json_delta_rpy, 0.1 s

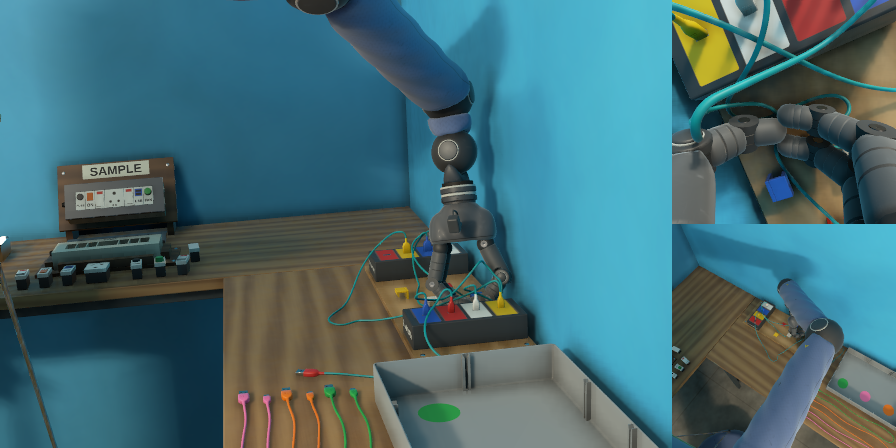R 891 -144 20, -4 -28 -96, -83 55 -13, 0, tips 0 -10 160, 15 3 161, -15 5 161. Base. Camera 338 -1481 537, 23 94 -24, 96 -26 -6

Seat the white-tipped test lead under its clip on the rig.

{"arm": {"position": {"x": 0.4, "y": -0.5, "z": -0.3}}}
